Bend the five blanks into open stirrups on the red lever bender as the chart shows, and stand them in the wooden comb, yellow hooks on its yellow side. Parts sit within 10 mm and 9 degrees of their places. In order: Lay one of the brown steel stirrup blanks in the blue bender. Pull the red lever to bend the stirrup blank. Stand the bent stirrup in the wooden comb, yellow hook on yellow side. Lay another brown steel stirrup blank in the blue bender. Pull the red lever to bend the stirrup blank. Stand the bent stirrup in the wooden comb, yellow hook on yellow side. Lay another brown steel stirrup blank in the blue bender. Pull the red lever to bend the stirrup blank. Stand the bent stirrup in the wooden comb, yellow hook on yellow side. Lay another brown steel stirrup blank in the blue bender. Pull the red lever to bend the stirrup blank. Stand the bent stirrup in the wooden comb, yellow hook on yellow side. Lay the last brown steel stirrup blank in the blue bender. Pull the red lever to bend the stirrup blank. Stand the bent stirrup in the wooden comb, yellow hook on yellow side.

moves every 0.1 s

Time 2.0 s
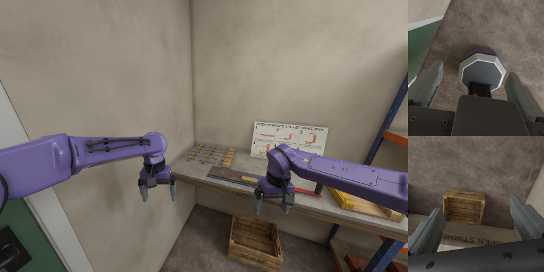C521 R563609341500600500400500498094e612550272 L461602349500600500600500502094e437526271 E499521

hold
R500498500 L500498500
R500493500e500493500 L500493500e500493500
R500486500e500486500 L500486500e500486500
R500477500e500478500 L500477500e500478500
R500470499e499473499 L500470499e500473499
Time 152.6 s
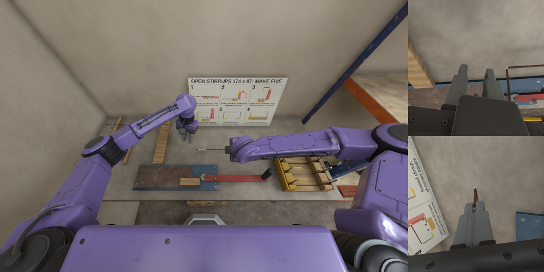C555 R539643329501588547499547412003e614569287 L479651347494598482594499465026e422598302 E500555

R572484507480500500500e546493444 L436505522521515497500e445515470
R572484508480500500500e537496448 L436505523520516497500e449513468
R573484508480500500500e528498455 L437505525520516497500e451511465
R572484507479500500500e521500463 L438504526519517498500e456507466
R573485507479500500500 L439504526516518499500e463504469
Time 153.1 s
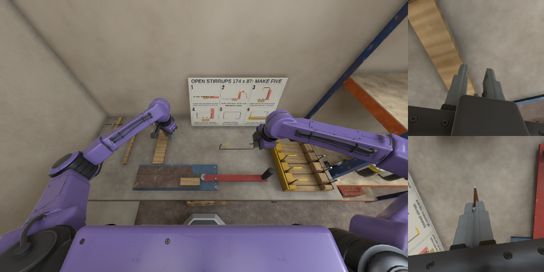C555 R565638332500597524499524403003e629567267 L457653356498600507586506449026e402603290 E500555

R573486506480500500500 L440503525512521501500e471501474
R574488505482500500500 L442504524507523503500e479498481
R575491504485500500500 L443504524504524504500e483491488
R576494503 L444504524503525505500e486488493
R577497502 L444504525503526505500
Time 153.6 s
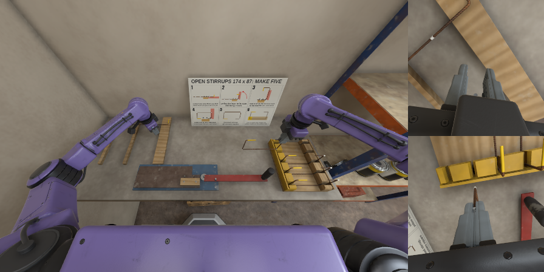C555 R594634333500600502499502400003e632568258 L435655366500598518566514426026e393602283 E500555

R577500501 L443503526503526506500
R576502500 L444503526502526506500
R576503500 L444503527502525506500
R575504500 L444504528502525506500
R572504500 L444504528502525506500
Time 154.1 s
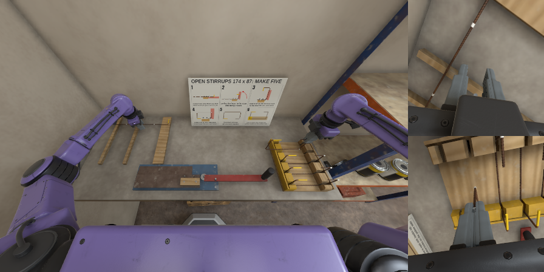C555 R623634333499600500499500400003e635570251 L413656377500598521535520409026e392598284 E500555

R563504499 L445503528502525505500
R550502499 L448503526502525505500
R534501499 L455503523502522505500
L465502518502517504500
R508500500 L476502512502511503500
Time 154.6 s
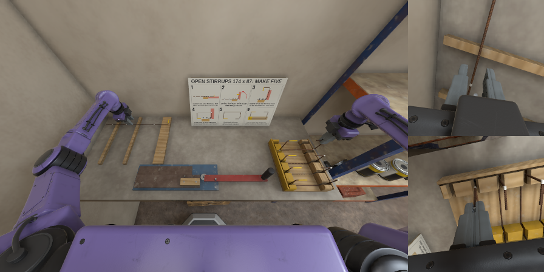C555 R642635333500600500499500400003e635571250 L392657387500597523502523403026e397595290 E500555

hold
hold
hold
hold
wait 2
R500508500 L499506500
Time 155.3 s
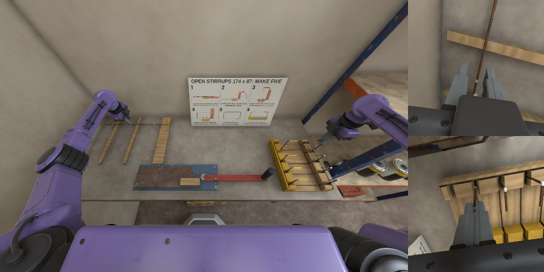C555 R643635333500600500499500400003e635571250 L390658388500597524499524403026e399594292 E500555

R500516500 L497512500501500500500
R500524500 L497518501
R500527500 L497519501
R500527500 L498518501501500500500
R500524500 L499516500
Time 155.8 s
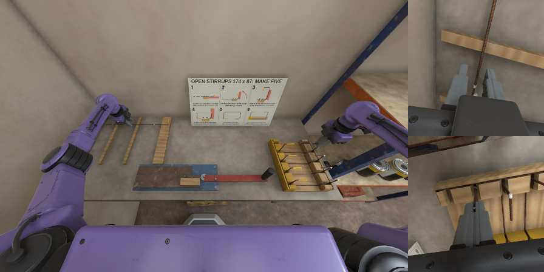C555 R643643333500600500499500400003e634571251 L389663389500597525499525403026e401596293 E500555

R500517499
L500506499
hold
hold
hold
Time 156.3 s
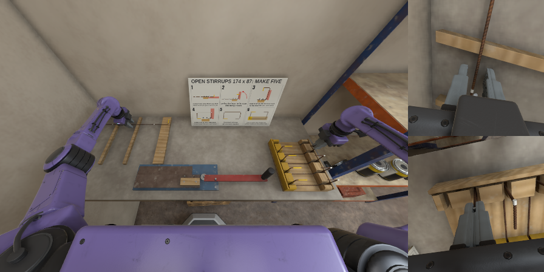C555 R643648333499600500499500400003e634572252 L389666389500597526499526403026e402597293 E500555

hold
R500501500500500499540 L500500500500500500474
R500500500500500499540
R500500500500500499534
hold
R500494500 L500494500
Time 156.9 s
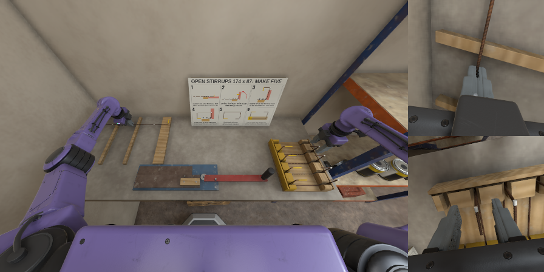C555 R643648333500600500499500400046e634572252 L389666389500597526499526403003e402597293 E500555

R500484500 L500484500e495498497
R492474496 L506474494e482498487
R479467489 L516469480499499500500e469499474
R463471480 L529473465e460501464
R449480474 L539482452498500500500
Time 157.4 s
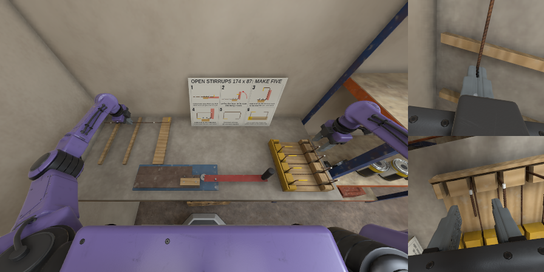C555 R638639330500600500499500400046e635572247 L393658384499597526500526403003e393596286 E500555

R440491469 L545492445497501499500
R435498467 L549498442496501499500
R434501467 L550501441
R433502466 L551502441496500499500e480493472
R433502466 L550502441496500499500e485496476
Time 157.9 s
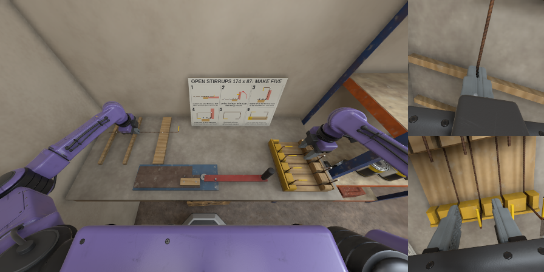C555 R616637320501600501499501400046e636575238 L409656365499597524499524403003e381594272 E500555

R433502465499501501500 L550502441495500499500e488496480
R433502465 L550501441e490496483
R433502466 L550501441496501499500e493497487
R439507469 L550501441496501499500
R449516475 L550501441
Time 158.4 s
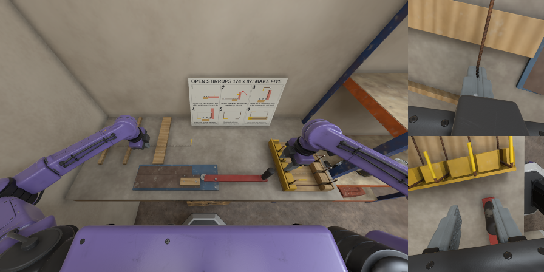C555 R588638306501600500498500400046e636575238 L430656340500598519499519402003e377592265 E500555

R462526482 L550502442496500500500
R475535489 L550501442496500500500
R485537494 L550501442496500500500e506511505
R491535497 L551501443e509515508
R495526499 L552503447497501499500e514521513
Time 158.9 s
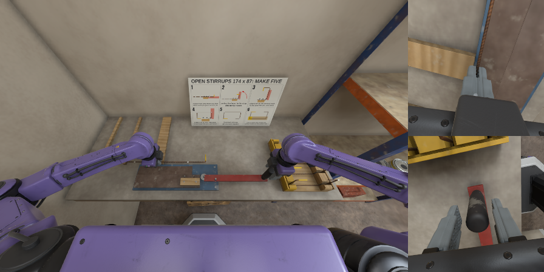C555 R577650302500600500498500400046e635574246 L449656317500599515499515401003e377595265 E500555

L553505454e521525520
R498507500 L549508465e524526522
L541508477499500500500e524524521
L528506487499500500500
R500500500 L516504494
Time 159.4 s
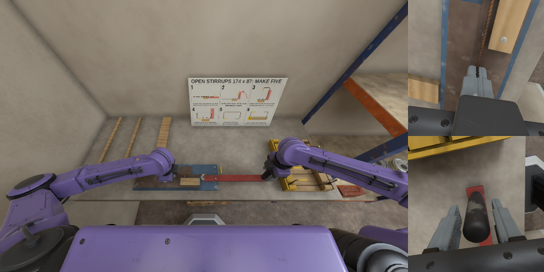C555 R576654302500600500498500400046e635574248 L467659304500599513498513401003e386604273 E500555

hold
hold
hold
hold
L501504499
L501508498
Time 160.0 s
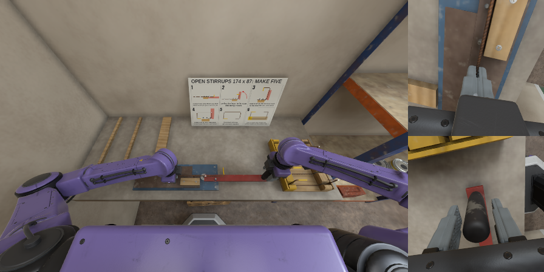C555 R576654302500600500498500400046e635574247 L468660303500599513498513401003e387605274 E500555

L501511498
L500512499
L500512500
L500512500
hold
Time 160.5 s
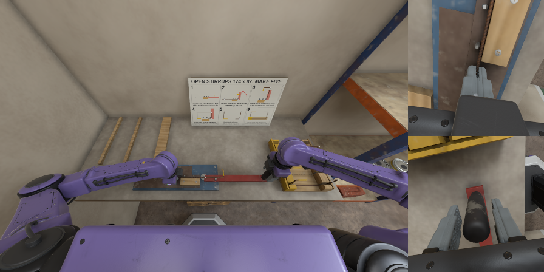C555 R576654302500600500498500400046e635574247 L469664303500599513498513401003e388606273 E500555

hold
hold
hold
R500500500500500500482 L500500500500500500540
L500500500500500500540
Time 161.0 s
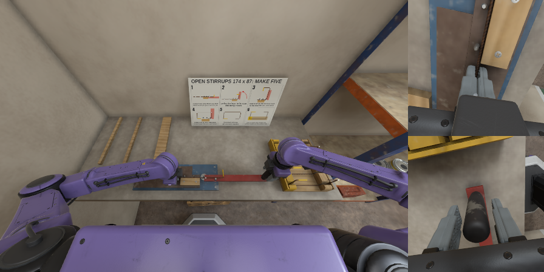C555 R576654302500600500498500400046e635574247 L469665303500599513498513401005e388607273 E500555

L500500500500500500539
R500500500500500500497
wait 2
R500500502500499500500 L500499500
R500500512500496499500 L500494500
R499500526500492498500e494497525 L500487500e500497502
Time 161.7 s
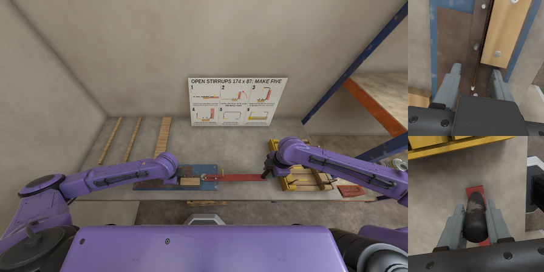C555 R576654304500600500500500400029e635574249 L469665303500599513498513401044e388607274 E500555

R496500546500486497500 L503476501500499500500e501494507
R493500563501482496500 L506469502500498500500e503493511
R487500580501479495508 L508474505499493499500
R479500588501478495500 L508484508497488498500
R471500587502477495506 L507493507496484497500
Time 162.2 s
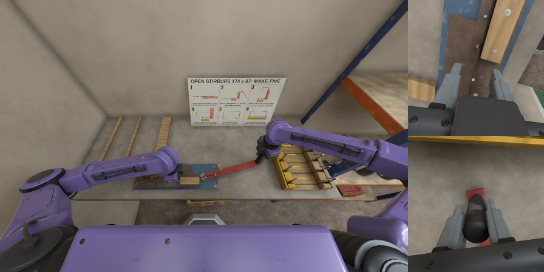C555 R573654326506600501526499403030e627571270 L471655304500599513507512401044e388605278 E500555

R464500583503477495500e453498565 L508497505496482497500
R457500577503477495500e449503560 L510498504497481497500
R451499573503477495500e445505555 L511500504497481497500
R444499569503477495500e440506551 L512501505496481497500
R439499565504477495500e437508547 L511501506496482496500
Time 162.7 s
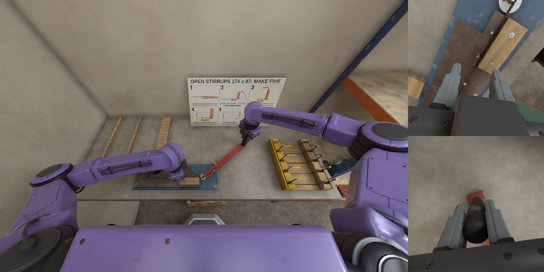C555 R558654353511599506555499416029e609571292 L475654304501600508532508406044e391605282 E500555

R434499560504477496500e435509540 L512501505497482496500
R430499554504478496500e434511533 L512501504497482496500
R426499548504478496500 L513501504497481497500
R425499539505477497500 L513500503497481497500
R420499534505477497500 L514500503497481497500e511503507
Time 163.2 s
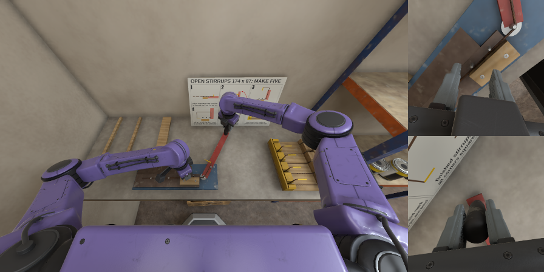C555 R535653372513598515578500438030e584575305 L481653305503600505555503417044e396605286 E500555

R415499528505477497500e427513512 L512501504497482496500e510504505
R411499522505477497500e428514506 L510502504497482496500e510504505
R412499515505478498500 L510502504497481496500e510503506
R424499508504482499500 L511501503497481496500e510503506
R440500502503487499500 L512500502497481496500e510503505
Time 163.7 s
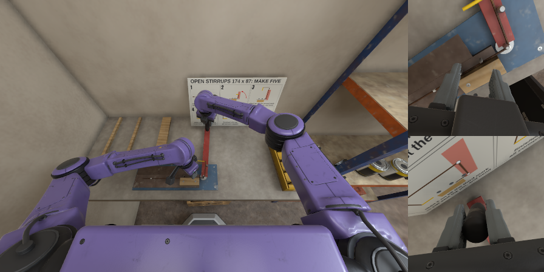C555 R507653379510597524593500463030e559580308 L487654305507600502575497433044e400607288 E500555

R459500500502492499500 L512500503497482497500
R475500499501497500500 L512500503497481497500
R499500498500503500500 L511501503497481496500
R520500497498509501500 L511500503497481496500
R542500494497515501500 L512500503497482496500e509503504
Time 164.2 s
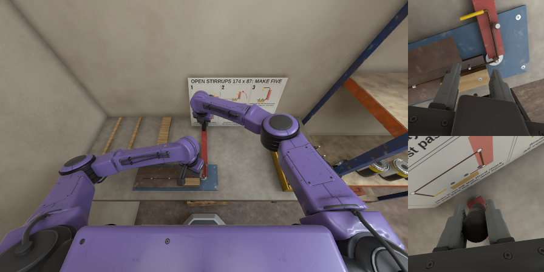C555 R506653378510596524593500463029e557580307 L493654305510599500589491455044e405607289 E500555

R561500490496520502500 L514499502497482497500e510504504
R574500484496522502500e563491498 L518499500497482497500e510505503
R578500478495522503500e566490493 L519499500497482497500e511503504
R575500472496522503500e567490488 L517499501498481497500e510503504
R570500467495522502500e565489483 L514499501498482497500e509503503
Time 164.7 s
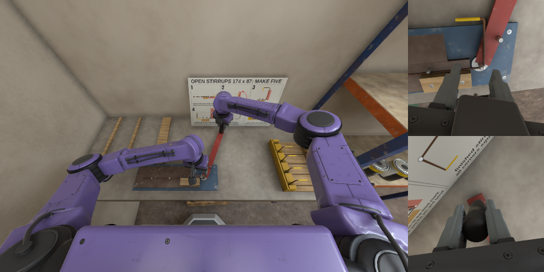C555 R534653371512598516577501437030e580576305 L499654306514599499597486479044e409608291 E500555

R565500462495522502500e562489478 L512500502498483497500e508503503
R562500458495522503500e560489474 L511500501498485498500e507502502
R559500452496522503500e558490469 L509500500498488498500e505502501
R555500448496522504500e557492464 L507499500499491499500
R551500444496522504500
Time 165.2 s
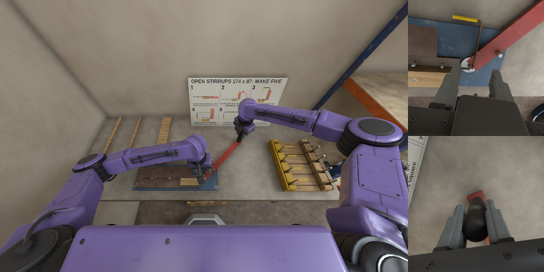C555 R557654354510599508555501416029e605572295 L503654307517599500598483497044e412609292 E500555

R546500440496522504500
R541500436497522504500 L503502502
R536500433497522504500e545500448 L506505505
R531500430497522504500e542504443 L511510510
R525500428497522504500 L513514514
